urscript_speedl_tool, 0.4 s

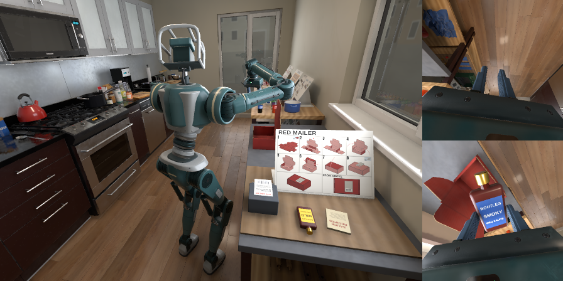R 269 296 1309, 16 96 22, -80 -1 60, 59. L -87 461 1519, 19 91 36, -88 0 48, 24. Base. Camera 648, -2 42 91, 100 6 0

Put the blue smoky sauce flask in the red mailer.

speedl(in_tool([-0.018, -0.017, 0.098, 0.11, 0.02, 0.47]), a=5) # right
rq_move(131) # right
speedl(in_tool([0.000, 0.000, 0.000, 0.00, 0.00, 0.00]), a=5) # left
rq_move(200) # left
set_base([0.001, 0.001, 0.000])
